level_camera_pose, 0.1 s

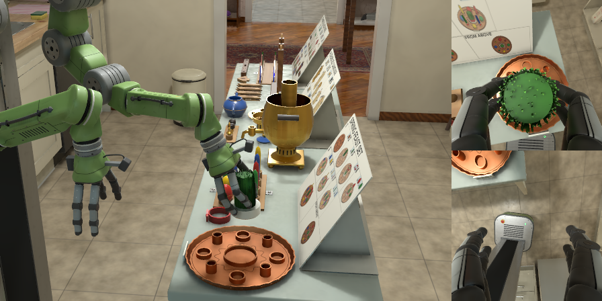R -280 668 1186, 6 100 4, -18 5 -98, 126, tips 18 -74 147, 18 74 147, -18 74 147, -18 -74 147. L 48 707 1315, 46 88 -13, -29 1 -96, 39, tips 18 28 146, 18 -27 146, -18 -38 146, -18 40 146. Base. Camera 869, 0 40 92, 100 0 0
R430667547506600504482505402126t500500500i500500500m500500500r500500500 L512677579546588487471501404039t500500500i500500500m500500500r500500500 B500500500

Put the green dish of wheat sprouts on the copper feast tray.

R430667546505600504482505402126 L510688576548588493486500401024t500488497i501518494m501520496r501479497
